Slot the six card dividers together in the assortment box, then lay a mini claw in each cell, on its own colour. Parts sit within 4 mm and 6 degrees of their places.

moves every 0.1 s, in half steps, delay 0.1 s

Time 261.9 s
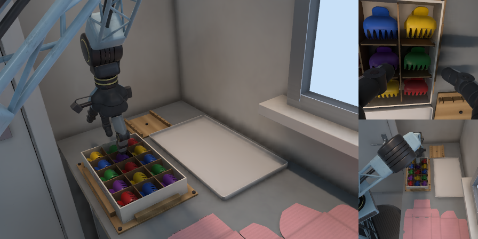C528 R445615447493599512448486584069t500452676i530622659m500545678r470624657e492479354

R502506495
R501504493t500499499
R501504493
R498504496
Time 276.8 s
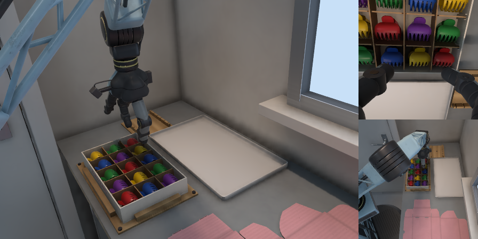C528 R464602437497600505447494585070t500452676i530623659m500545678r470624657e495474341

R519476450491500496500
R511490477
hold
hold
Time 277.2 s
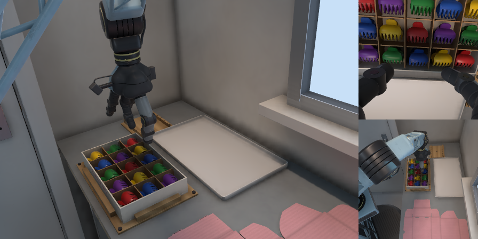C528 R467598428500600501447499585070t500452676i530623659m500545678r470624657e492467332

hold
R510516502504500503500e520514495
R521536503510500506500
R533558503514502511500
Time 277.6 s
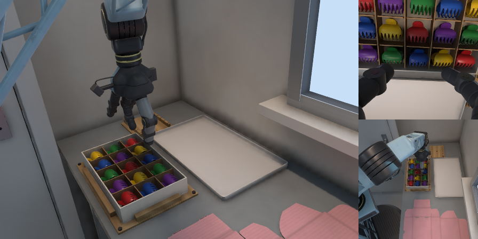C528 R468600428499600502447497585070t500452676i530623659m500545678r470624657e493468332

R532568506517502512500
R521560505513500507500
R507544501
R498524501
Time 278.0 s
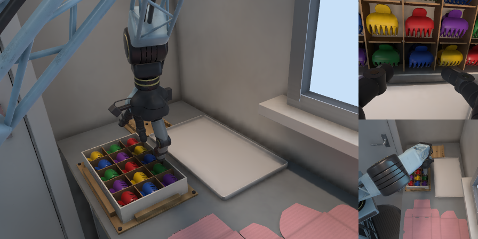C528 R474612429492599511448487584070t500452676i530623659m500545678r470624657e502476330

R499512498
R503504496e507506496
R503504496e506506495
R502506499e504504498
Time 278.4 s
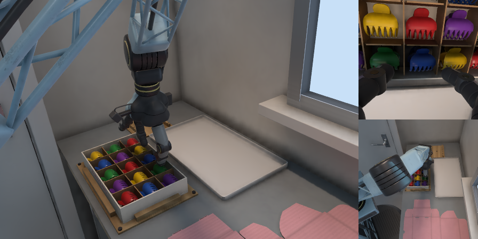C528 R474615429493599511448486584070t500452676i530623659m500545678r470624657e503477331

R500506500e501500502
R495504498
R489504496
hold
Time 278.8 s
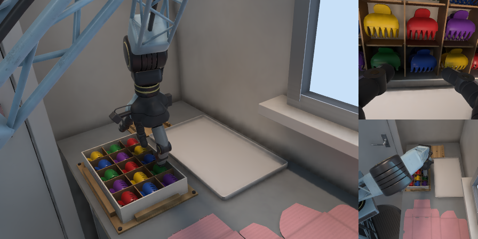C528 R473615429493599511448487584069t500452676i530623659m500545678r470624657e503477331

R495502498
R496502497
hold
R496500497
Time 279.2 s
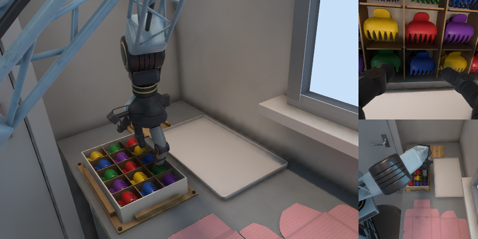C528 R472615428493599511448487584069t500452676i530623659m500545678r470624657e502477332

R496500497
R496498497
R496496497
R497496499
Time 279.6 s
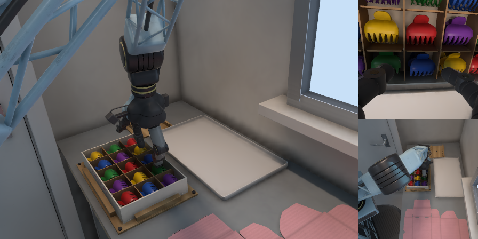C528 R472615428493599511448487584070t500452676i530623659m500545678r470624657e502476331

R497494504
R493492517
R488494533
R479496556
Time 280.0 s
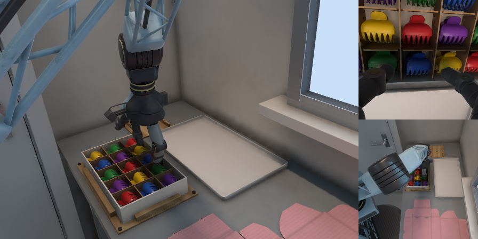C528 R471613430493599512448486584070t500452676i530623659m500545678r470624657e501476332

R474500569
R476502559e498522548
R486504539
R495504516
